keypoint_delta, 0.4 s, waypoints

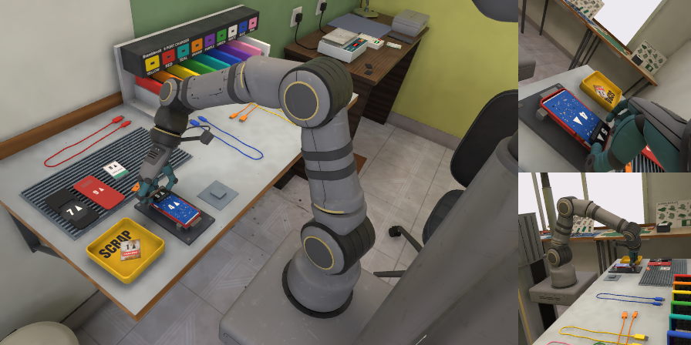R -154 555 508, 10 99 -7, -57 0 -82, 25, tips 14 13 91, 14 65 91, 5 36 60. Base. Camera 586, 7 67 74, 99 -11 0

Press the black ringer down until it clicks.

R515496517498500502498500502t500500500i500500500m500500501 B500500500
